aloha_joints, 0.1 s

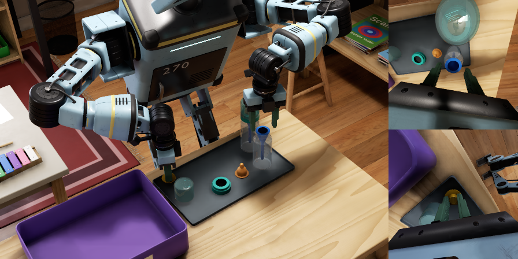R joints 127 52 -110 125 -93 76 -1, 413 -221 39, 0 1 -100, -96 29 0, 20. L joints 133 24 -95 101 103 -87 64, 479 64 164, 1 -2 -100, 21 98 -2, 54. Torso joints 387. Base. Camera 1628 -624 1277, -71 29 -64, 42 91 -6
[2.323, 0.416, -1.664, 1.757, 1.798, -1.518, 1.111, 0.49, 2.221, 0.903, -1.921, 2.174, -1.618, 1.324, -0.018, 0.18, 0.387, 0.000, 0.000, 0.000]

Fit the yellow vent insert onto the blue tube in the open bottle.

[2.326, 0.509, -1.632, 1.776, 1.868, -1.445, 1.237, 0.53, 2.269, 0.788, -1.881, 2.136, -1.537, 1.351, 0.044, 0.15, 0.385, 0.000, 0.000, 0.000]
